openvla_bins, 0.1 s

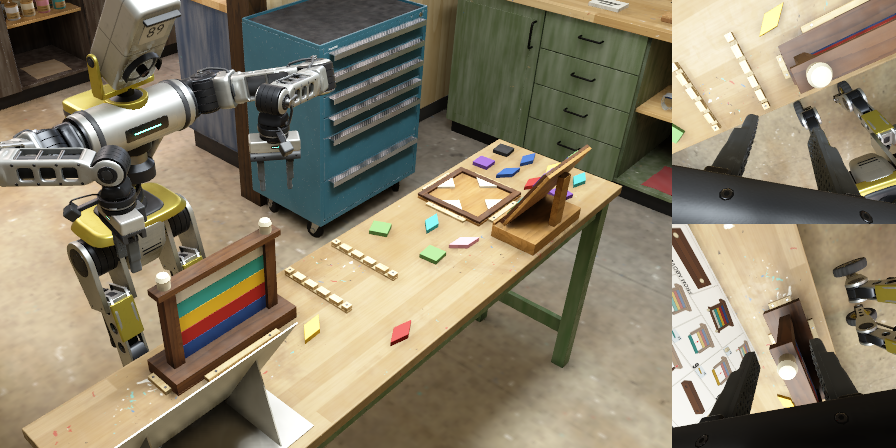R -406 68 1450, 0 83 56, -62 -44 65, 50. L -137 -92 1689, -1 83 56, -99 8 -13, 50. Base. Camera 1225, 1 -83 -56

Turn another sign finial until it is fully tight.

121 128 124 128 128 128 116 131 122 132 128 128 128 116 128 128 128
